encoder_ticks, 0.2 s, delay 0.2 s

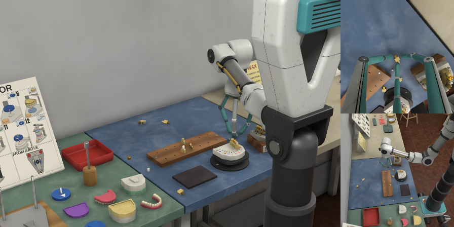R joints 20 -9 12 89 -14 -106 155, 513 -281 15, 0 0 -100, -98 -22 0, 29, tips 0 -21 199, 19 10 199, -18 10 200. Torso joints 514. Base. Camera -753 878 869, 74 -52 -42, -58 -82 -1
2277,1943,2185,3057,1894,841,3812,29,0,-21,199,19,10,199,-18,10,200,514,0,0,2048

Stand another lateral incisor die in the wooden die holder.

2275,1943,2185,3055,1894,846,3812,23,0,-17,199,15,8,199,-13,7,200,514,0,0,2048
